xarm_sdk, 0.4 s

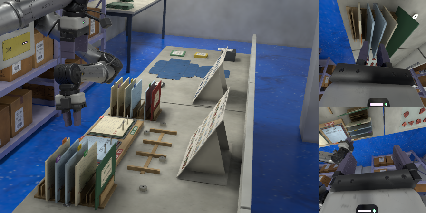R 420 -280 540, 0 0 -100, 0 -100 0, 94. L 336 -82 230, 18 -16 -97, 98 -3 18, 25. Base. Camera 922 -1574 862, -17 93 -33, 98 20 6
right.set_servo_cartesian([419.7, -280.0, 540.1, 180.0, 0.0, 0.0])
right.set_gripper_position(850)
left.set_servo_cartesian([335.6, -82.2, 230.1, 169.4, 8.6, 86.6])
left.set_gripper_position(224)
base.move(0.0, 0.0, 0.0)

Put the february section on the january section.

right.set_servo_cartesian([419.5, -279.9, 540.1, 180.0, 0.0, 0.0])
left.set_servo_cartesian([313.3, -152.0, 214.7, 179.1, 0.8, 90.7])
base.move(0.0, 0.1, 0.0)
